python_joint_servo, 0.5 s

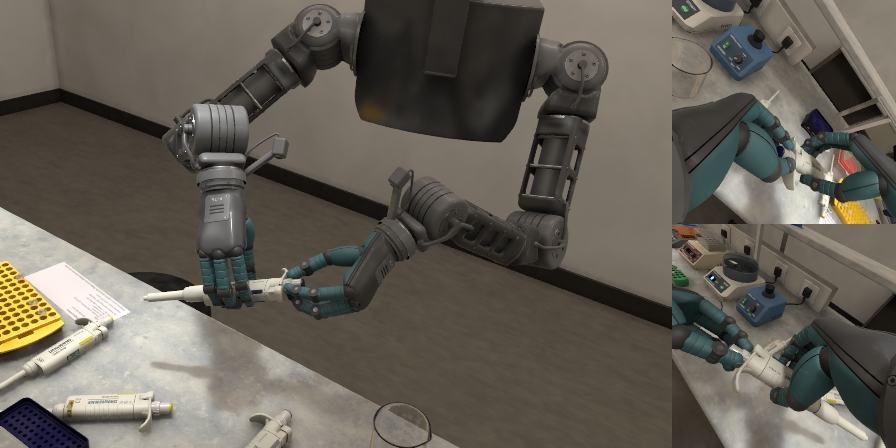R joints 41 37 -29 101 49 -77 31, 610 -195 164, -3 27 -96, 99 13 0, 28, tips 15 26 124, 22 69 125, 4 69 125, -13 69 122. L joints 31 -1 -33 95 25 -60 93, 599 -131 181, 10 -95 -31, -88 -23 42, 9, tips 15 -34 124, 22 -57 126, 4 -59 125, -12 -52 122. Torso joints 275. Base. Camera 1255 24 650, -86 -14 -48, -21 97 9
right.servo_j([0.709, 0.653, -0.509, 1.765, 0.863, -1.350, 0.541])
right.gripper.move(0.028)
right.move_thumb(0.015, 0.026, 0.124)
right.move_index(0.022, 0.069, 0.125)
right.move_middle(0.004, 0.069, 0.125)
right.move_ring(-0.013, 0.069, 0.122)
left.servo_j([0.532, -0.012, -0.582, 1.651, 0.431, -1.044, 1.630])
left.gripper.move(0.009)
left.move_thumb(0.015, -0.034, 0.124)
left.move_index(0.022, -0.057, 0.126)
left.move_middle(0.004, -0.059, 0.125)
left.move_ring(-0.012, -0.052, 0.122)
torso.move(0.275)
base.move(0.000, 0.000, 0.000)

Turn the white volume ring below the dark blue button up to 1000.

right.servo_j([0.707, 0.655, -0.506, 1.767, 0.866, -1.349, 0.539])
right.gripper.move(0.013)
right.move_thumb(0.015, 0.058, 0.112)
right.move_index(0.021, 0.051, 0.119)
right.move_middle(0.004, 0.060, 0.122)
right.move_ring(-0.012, 0.062, 0.120)
left.servo_j([0.876, 0.049, -0.729, 1.414, 0.870, -1.434, 2.376])
left.gripper.move(0.000)
left.move_thumb(0.019, -0.049, 0.119)
left.move_index(0.020, -0.047, 0.122)
left.move_middle(0.005, -0.054, 0.123)
